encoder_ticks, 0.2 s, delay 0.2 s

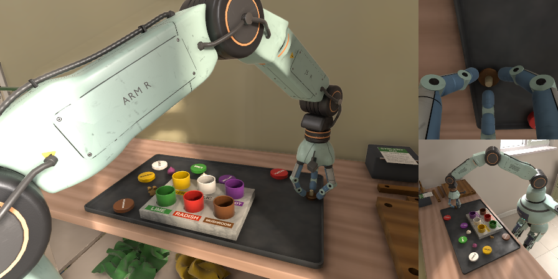R joints 28 51 67 4 55 -87, 544 -302 873, 0 0 -100, 54 84 0, 31, tips 0 -23 147, 21 12 146, -20 12 146. Torso joints 278. Base. Camera -128 -295 1267, 86 37 -35, 38 -92 -5
2368,2628,2810,2097,2673,1053,31,0,-23,147,21,12,146,-20,12,146,278,0,0,2048

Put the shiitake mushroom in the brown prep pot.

2368,2628,2810,2097,2673,1053,16,0,-14,147,14,8,146,-14,8,146,278,0,0,2048
